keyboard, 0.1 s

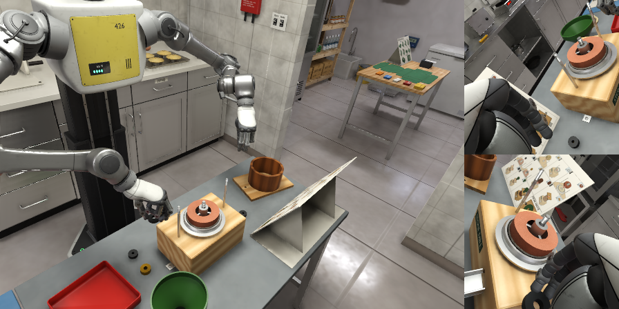R -173 673 637, 0 100 0, 100 0 7, 26, tips 15 30 134, 26 71 135, 6 74 135, -11 47 60. L 93 600 967, 0 100 0, -20 0 98, 25, tips 15 -30 134, 25 -71 135, 7 -71 135, -11 -44 71. Base. Camera 865, 6 56 83, 100 -10 0

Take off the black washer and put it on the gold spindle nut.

R> a5 f24 s13 e2 x15 thumb 0 0 1
